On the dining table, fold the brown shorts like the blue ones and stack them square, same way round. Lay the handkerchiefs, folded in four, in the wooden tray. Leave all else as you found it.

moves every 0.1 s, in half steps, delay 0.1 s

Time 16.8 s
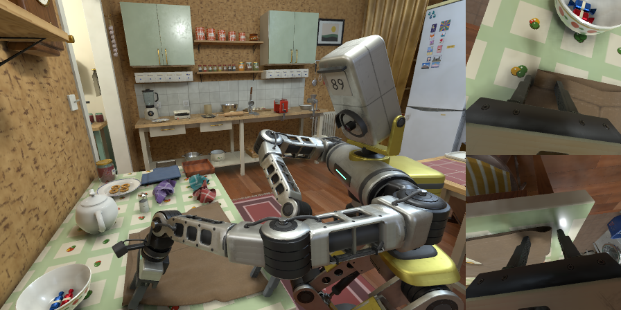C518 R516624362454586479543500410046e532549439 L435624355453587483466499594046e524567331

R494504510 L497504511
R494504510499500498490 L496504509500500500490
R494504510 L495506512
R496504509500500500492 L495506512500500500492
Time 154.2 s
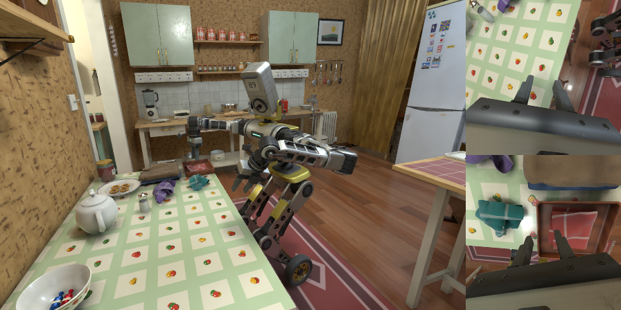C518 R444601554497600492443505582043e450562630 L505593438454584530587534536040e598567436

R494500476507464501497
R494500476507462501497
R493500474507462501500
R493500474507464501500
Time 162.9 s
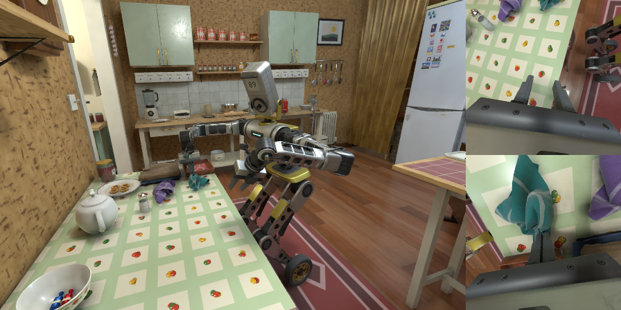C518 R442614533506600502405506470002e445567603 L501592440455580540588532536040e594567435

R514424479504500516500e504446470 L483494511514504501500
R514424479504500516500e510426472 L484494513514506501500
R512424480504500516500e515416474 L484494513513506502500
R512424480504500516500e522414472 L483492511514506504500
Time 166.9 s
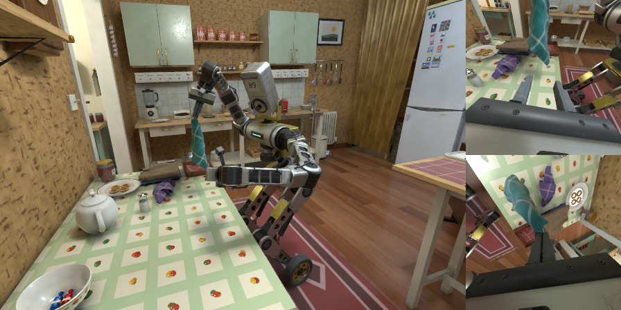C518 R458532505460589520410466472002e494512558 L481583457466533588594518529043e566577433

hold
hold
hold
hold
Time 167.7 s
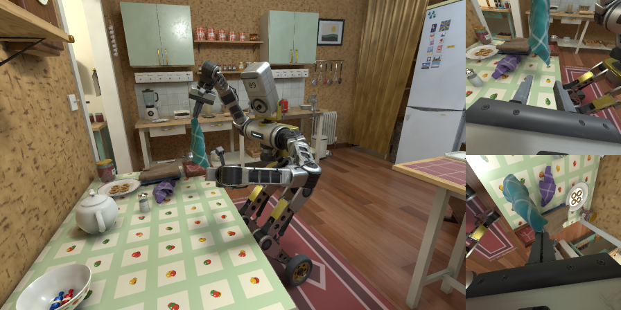C518 R458532505460589520410466472002e494512558 L481583457466533588594518529043e566577433

hold
hold
hold
hold
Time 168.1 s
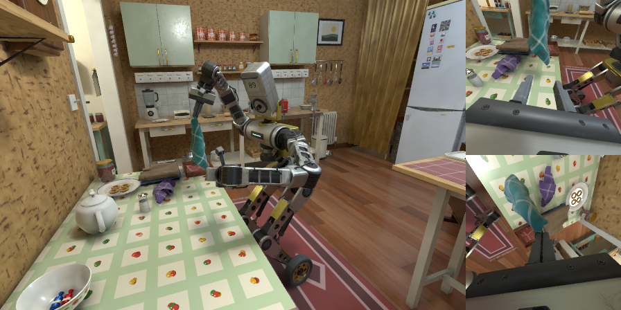C518 R458532505460589520410466472002e494512558 L481583457466533588594518529043e566577433

hold
hold
hold
hold
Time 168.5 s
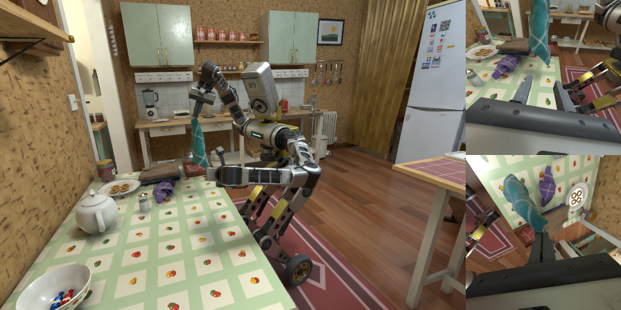C518 R458532505460589520410466472002e494512558 L481583457466533588594518529043e566577433

hold
hold
hold
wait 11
R499500498500498500500 L498500501502500499500
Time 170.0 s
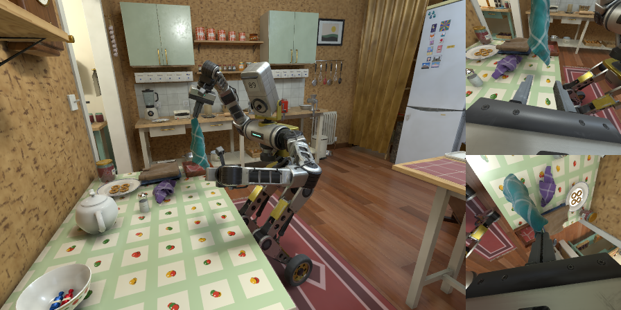C518 R458532505460589520410466472002e494512558 L481583457466533588594518529043e566577433

R501500497500494500500 L498498501504500498500
R500500496500490500500 L498498501504500498500
R500498496500486500500 L499498503504500498500
R498498492500480500500 L497498504504500498500
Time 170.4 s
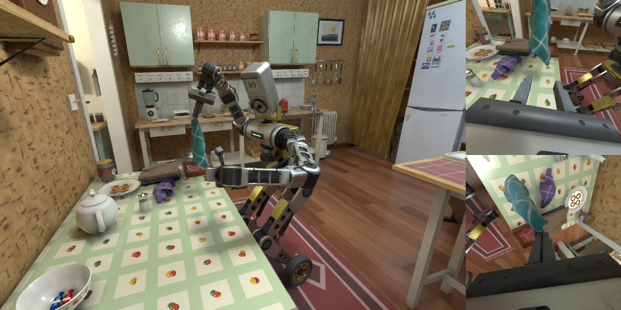C518 R458532504459589518412466468002e494512559 L480583457467532589594516530043e566577433

R498498492500474500500 L496498502504500498500
R499498489500468500500 L496498502504500498500
R500498487500464500500 L499498503504500500497
R499500485500462500500 L499498503504500500500
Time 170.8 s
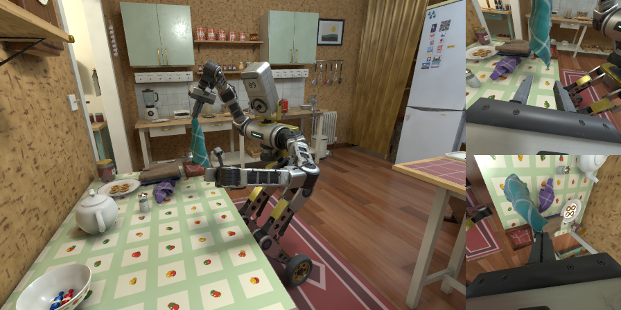C518 R457531502456589509420466450002e493509562 L480582458467530590594514530043e565577433

R497500486500462500500 L498498501504502498500
R497498486500462500500 L496498502504502498500
R497498486500460500500 L496498502504500498500
R499498485500460500500 L499498503504500498500
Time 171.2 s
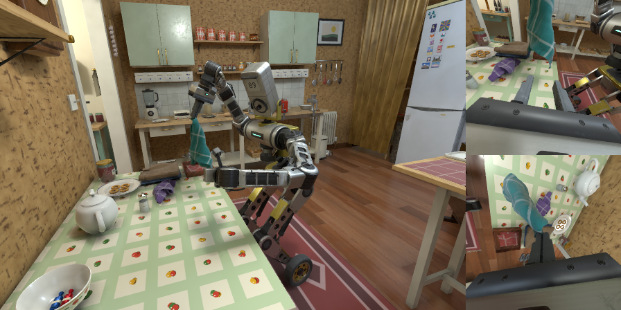C518 R457531499455589496438466430002e490508567 L479582458468528591595512530040e564578433

R500498487500462500500 L499498503504500498500
R497498486500462500500 L496498502504500500500
R497500486500460500500 L496498502504500500500e495510503
R497498486499460498500 L498498501504500498500e495512503
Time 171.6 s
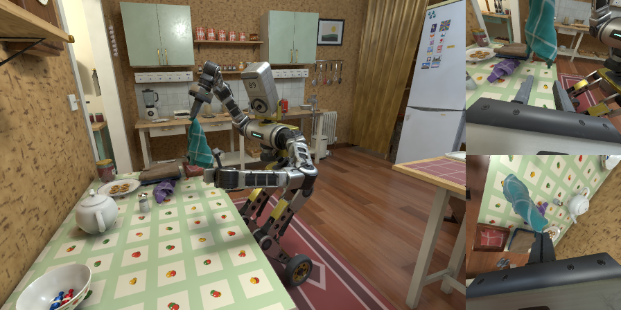C518 R456531496458589484460466415002e486507571 L479582458468525591595510530040e563578433

R500498487499462498500 L499498503504500498500
R499498485500462500500 L499498503504500498500
R497498486500460500500 L497498504504500498500
R497498486500460500500 L496498502504500498500
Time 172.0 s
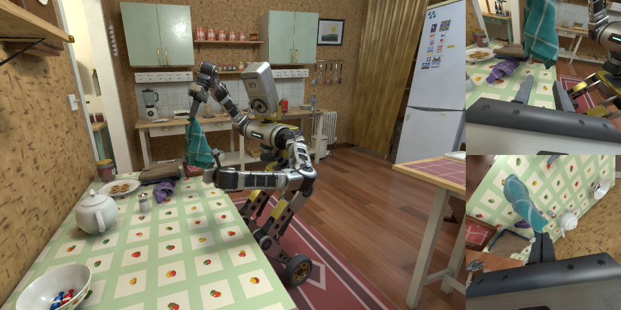C518 R456530493465589472487466407002e482509574 L479581459469524592595508530040e562580434

R497500486500462500500 L496498502504502498500
R499498485500462500500 L498498501504502500500e494514506
R499498485500462500500 L499498503504500500497e495512503
R497498486500460500500 L498500501504500498500e497508504
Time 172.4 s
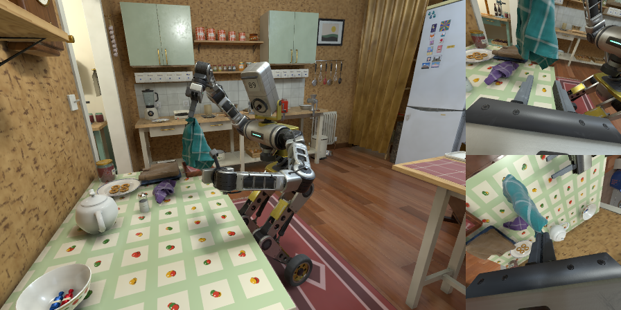C518 R455530490474589463514466407002e478511575 L478581459469521593595507530038e561581434

R497500486500460500500 L498498501504500498500
R497498486500460500500 L496498502504500498500
R499500485500462500500 L499498503504500498500
R500498487500462500500 L499498503504500498500
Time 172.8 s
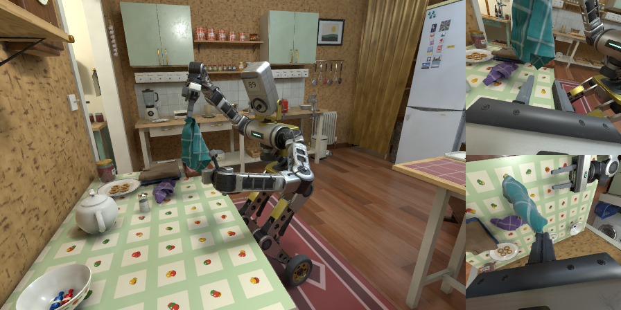C518 R455530486486589457540466415002e475514573 L478580460470519593595504530037e560582435

R500500487500464500500 L498498501504500498500
R498498488498466501500 L496496502504500500500e493514504
R499500489500470500500 L496496502504500500500e491516505
R500498491500478500500 L499500503504500498500
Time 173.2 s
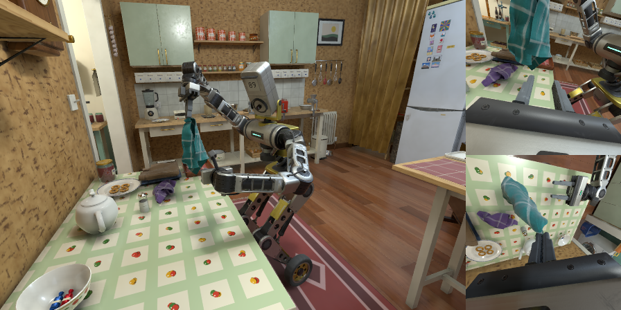C518 R454530484497589455560465428002e475518568 L477580460470516594595503530037e560583435

R501500493500484500500 L499498503504500498500
R500500496500488500500 L499498503504500498500
R499500498500492500500 L496498502504502498500
hold
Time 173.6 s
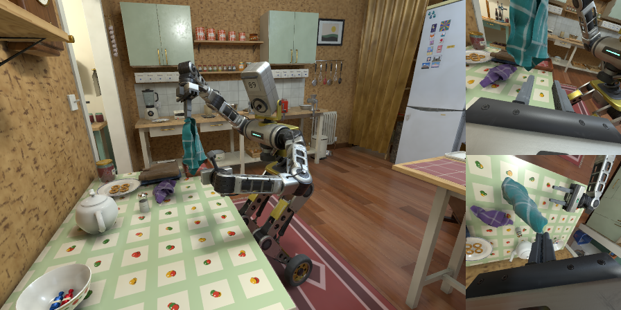C518 R454529482503589455568465436002e477520563 L477579461470515594595500530037e559585436

hold
hold
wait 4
R500498500499500498500
R501498502495500496500
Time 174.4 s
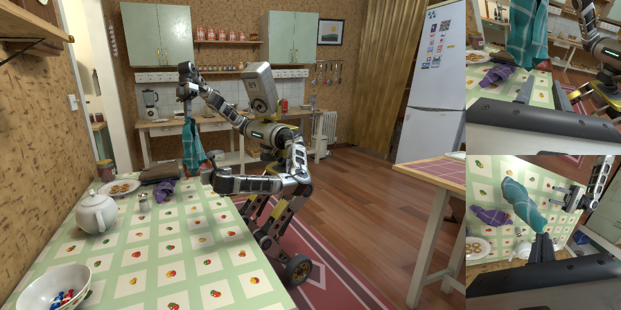C518 R454529482503589455569465436002e477520562 L477579461471514595596500529037e558585436

R502500504490500490500
R503502505484498483500
R503500505482498480500
R504500507481500478500
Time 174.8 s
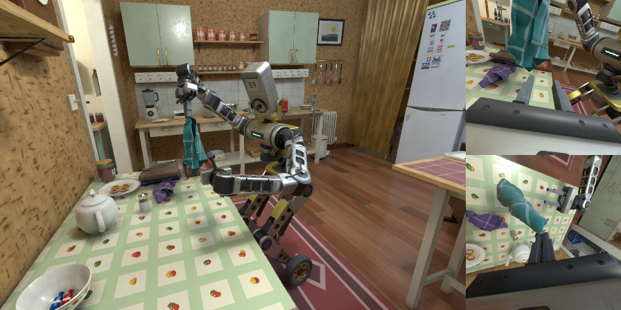C518 R455530483511584448565454440002e471521568 L477579461471514595596500529037e558585436

R506500506480500476500e459516550
R505500509480500476500
R507500508480500476500
R506498506480500479500
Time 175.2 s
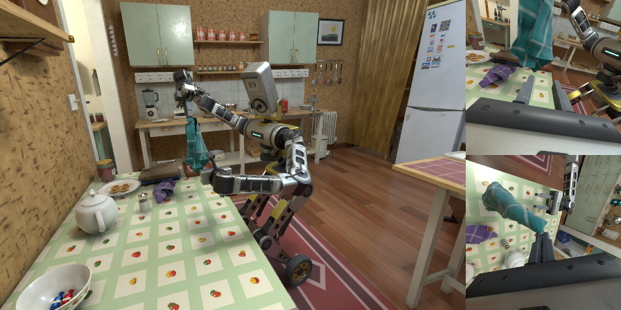C518 R456530485524573436556436447002e463524578 L477579461471514595596500529037e558585436

R504498507480500479500
R504500507480500476500
R504500507480500476500
R506500506481498478500
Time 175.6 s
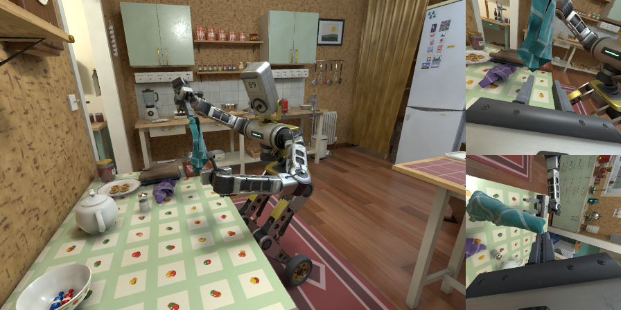C518 R457529486534558426544421458002e456531587 L477579461471514595596500529037e558585436

R505500504482500480500
R503500505483500482500
R502500504488500486500
R502500504493500490500
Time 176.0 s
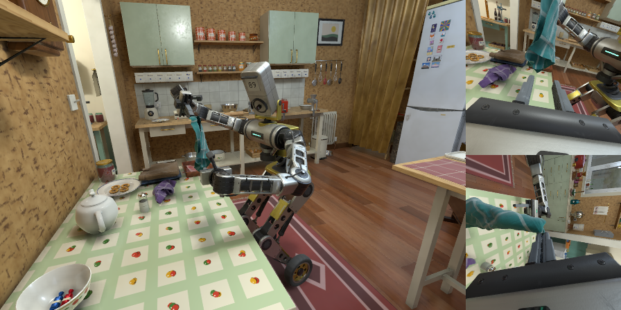C518 R458529487541543420533411469002e451539593 L477579461471514595596500529037e558585436

hold
hold
hold
hold
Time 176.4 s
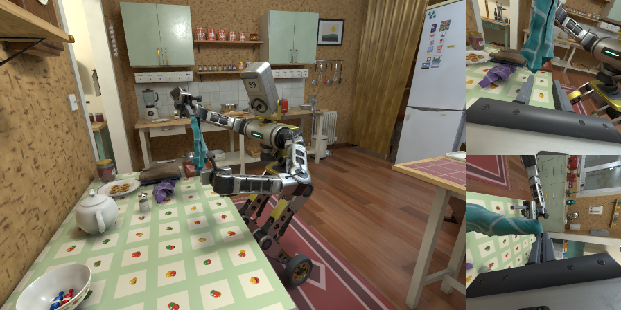C518 R458529488542540419530409471002e450541594 L477579461471514595596500529037e558585436

hold
hold
hold
hold
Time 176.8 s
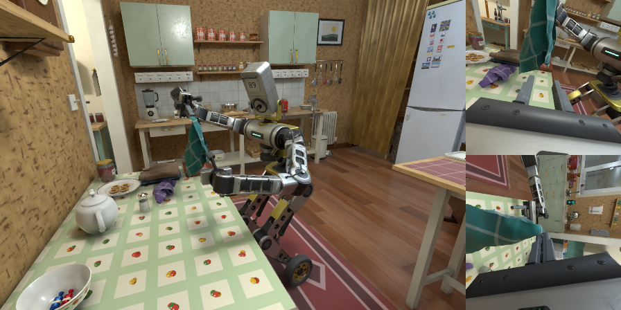C518 R458529488542540419530409471002e450541594 L477579461471514595596500529037e558585436

hold
hold
hold
hold
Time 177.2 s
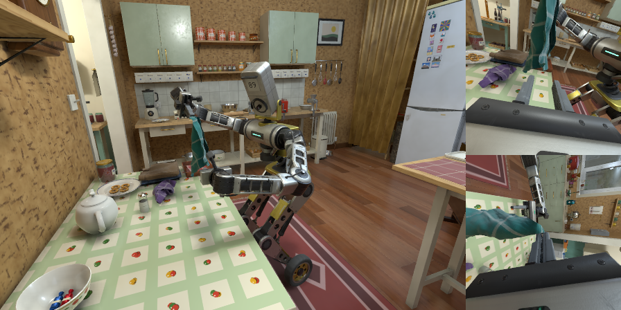C518 R458529488542540419530409471002e450541594 L477579461471514595596500529037e558585436

hold
hold
hold
hold
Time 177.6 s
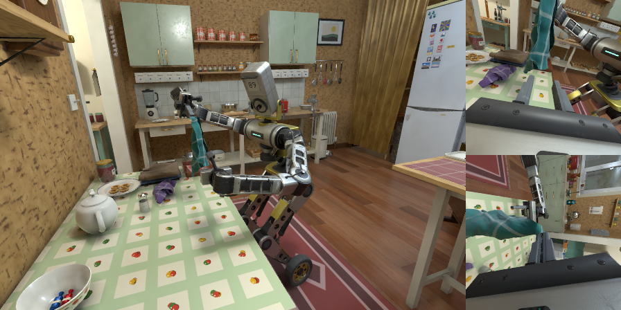C518 R458529488542540419531409471002e450541594 L477579461471514595596500529037e558585436

hold
hold
hold
hold
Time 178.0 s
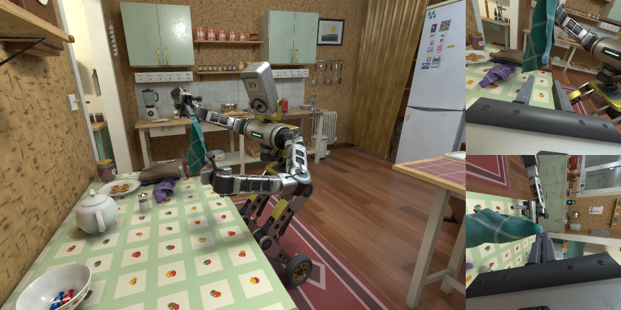C518 R458529488542540419531409471002e450541594 L477579461471514595596500529037e558585436

hold
hold
hold
hold
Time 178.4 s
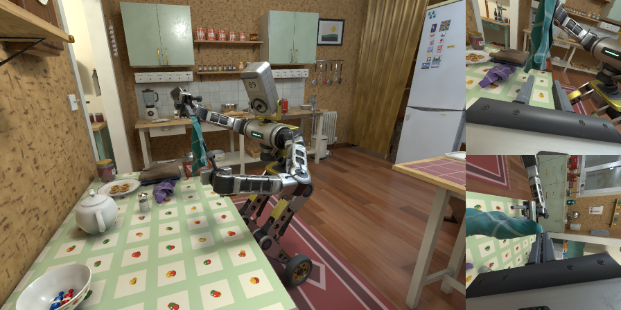C518 R458529488542540419530409471002e450541594 L477579461471514595596500529037e558585436

hold
hold
hold
hold
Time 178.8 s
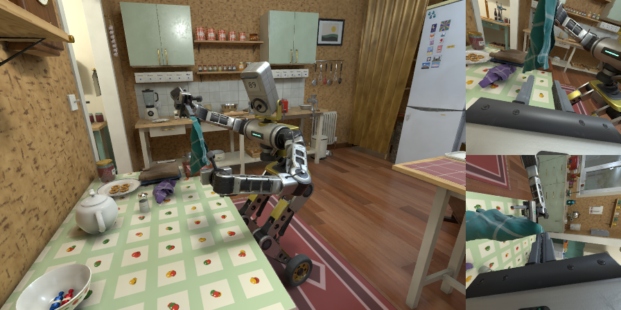C518 R458529488542540419530409471002e450541594 L477579461471514595596500529037e558585436

hold
hold
hold
hold
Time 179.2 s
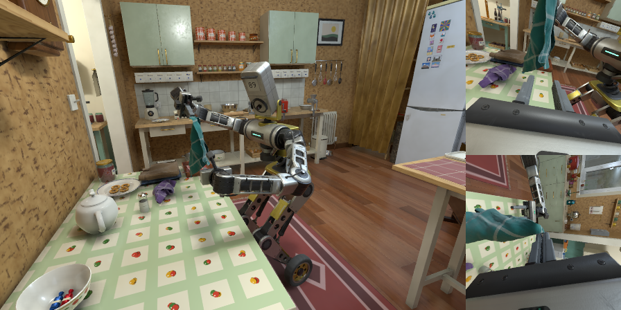C518 R458529488542540419530409471002e450541594 L477579461471514595596500529037e558585436

hold
hold
hold
hold
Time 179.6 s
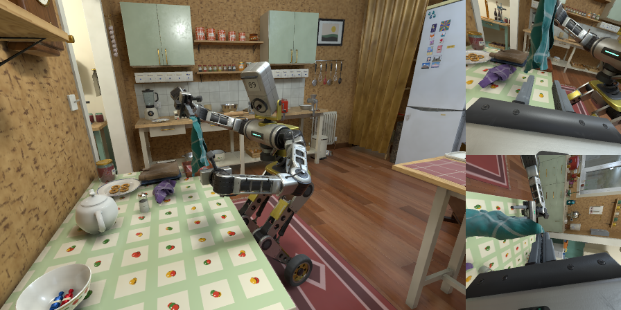C518 R458529488542540419530409471002e450541594 L477579461471514595596500529037e558585436

hold
hold
hold
hold
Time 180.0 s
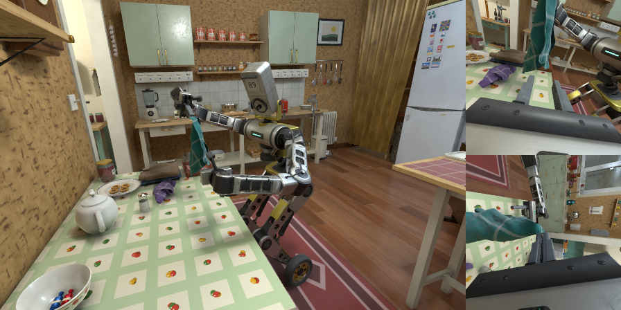C518 R458529488542540419530409471002e450541594 L477579461471514595596500529037e558585436

hold
hold
hold
hold
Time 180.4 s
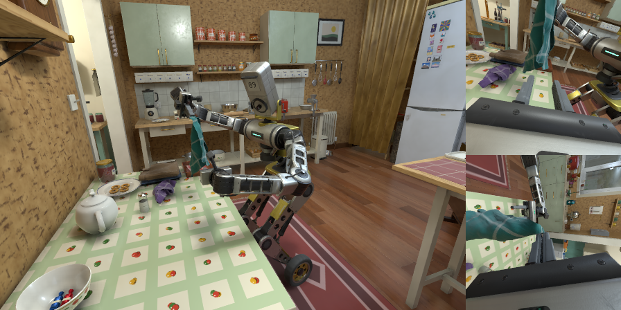C518 R458529488542540419530409471002e450541594 L477579461471514595596500529037e558585436

hold
hold
hold
hold
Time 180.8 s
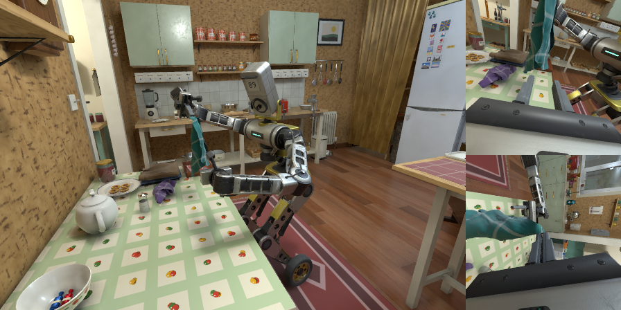C518 R458529488542540419530409471002e450541594 L477579461471514595596500529037e558585436

hold
hold
hold
hold
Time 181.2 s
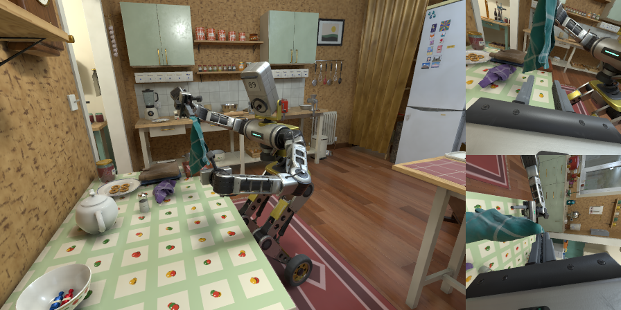C518 R458529488542540419530409471002e450541594 L477579461471514595596500529037e558585436

hold
hold
hold
hold
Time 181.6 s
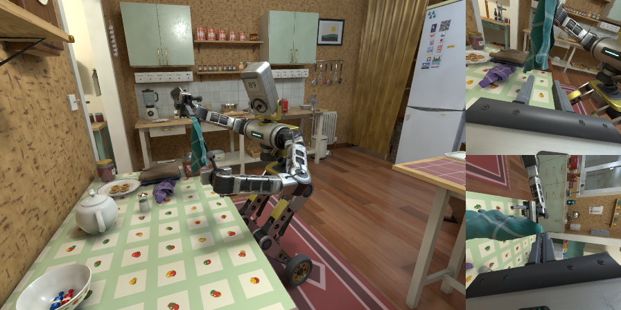C518 R458529488542540419530409471002e450541594 L477579461471514595596500529037e558585436

hold
hold
hold
hold
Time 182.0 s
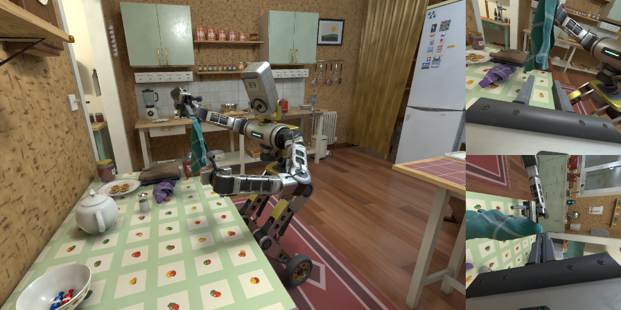C518 R458529488542540419530409471002e450541594 L477579461471514595596500529037e558585436

hold
hold
hold
hold
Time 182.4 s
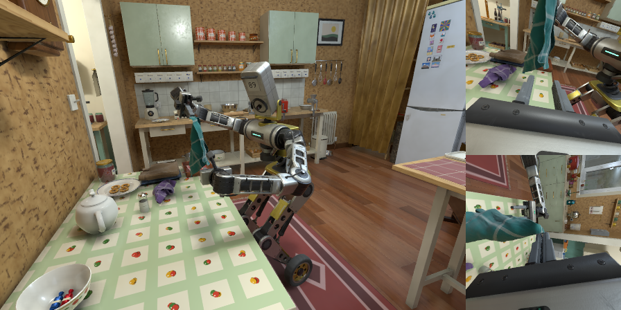C518 R458529488542540419530409471002e450541594 L477579461471514595596500529037e558585436

L499498507509490491500e518512499
L499496514517482484500e532524501
L498498517519480481500e538526502
L498496517518480479500e534526504
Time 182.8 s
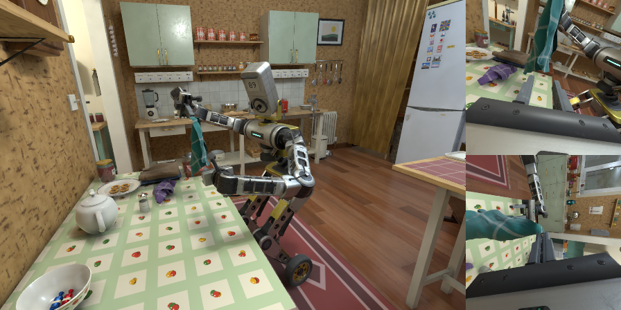C518 R458529488542540419530409471002e450541594 L477579463464510593592490537037e562587436

L497496515518480479500e535526506
L497496515519480481500e535524506
L497498515519478481500e535522506
L497498515518478479500e534520509
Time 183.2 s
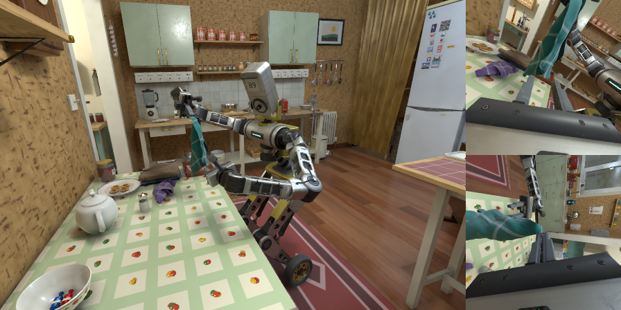C518 R458529488542540419530409471002e450541594 L476578466451504587583471548037e569592437

R500500500498500501500 L497498515518480479500e532516508
L497498515517480482500e531512506
L497498515517480482500e536504503
R500498500 L497498515519480481500
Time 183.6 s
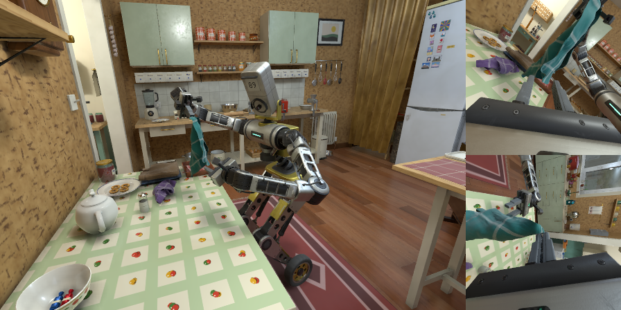C518 R458530488542540419531409472002e450541594 L475578469439502579569453554037e576596438

L497498515519480481500
L498500513517480482500
L499500507509488488500
hold
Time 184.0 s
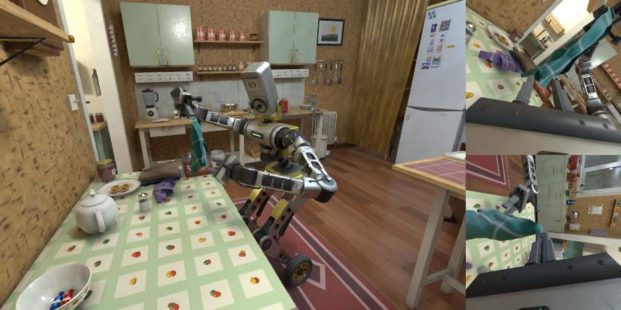C518 R458529488542540419531409472002e450541594 L475577472428502570553437556037e584594438

hold
hold
hold
L483500516
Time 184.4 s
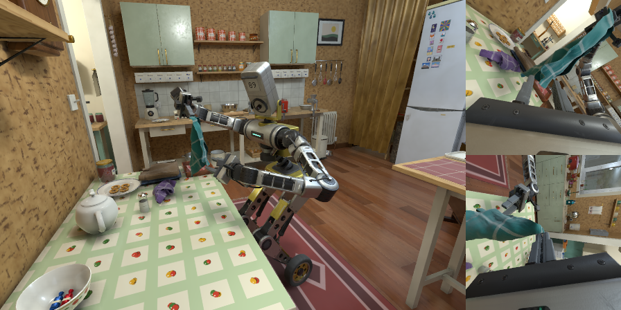C518 R458529488542540419531409472002e450541594 L475577472428502569553436556037e584593438

L468500529
L460502535
L464502531
L478500519
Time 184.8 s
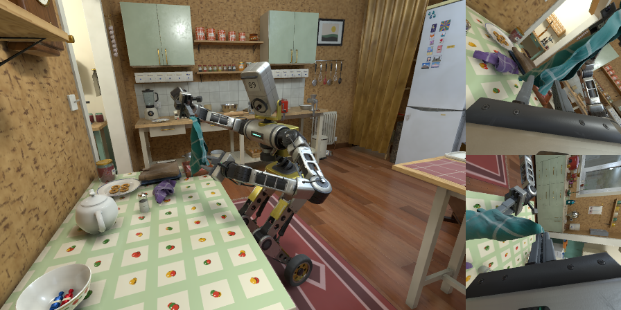C518 R458529488542540419531409472002e450541594 L468578478428502570553436556037e579595438

L492500507
hold
hold
L500500500500500500485
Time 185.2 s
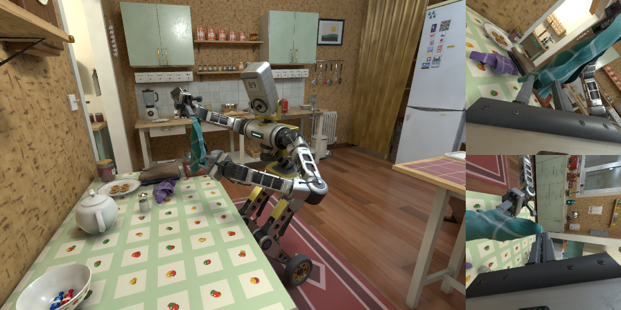C518 R458529488542540419531409472002e450541594 L467578480428502570553436556037e575596438

hold
hold
hold
L500500500500500500490
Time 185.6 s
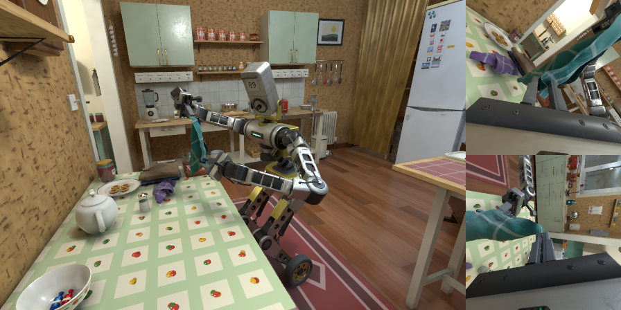C518 R458529488542540419531409472002e450541594 L467578480428502570553436556022e575596438

L500500500500500500490
L500500500500500500497
hold
L500500500500500500495
